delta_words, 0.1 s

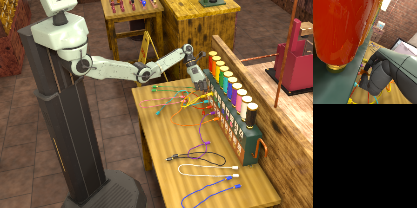R 212 1196 1661, 25 97 -7, 16 -11 -98, 1, tips 23 41 129, 25 68 131, 8 54 76, -13 51 68. Base. Camera 1331, -4 61 79, 100 6 0

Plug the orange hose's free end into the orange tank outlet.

R right 3 away 1 tipaway 0 close 1t502522488i504479486m500500500r500500500 B500500500
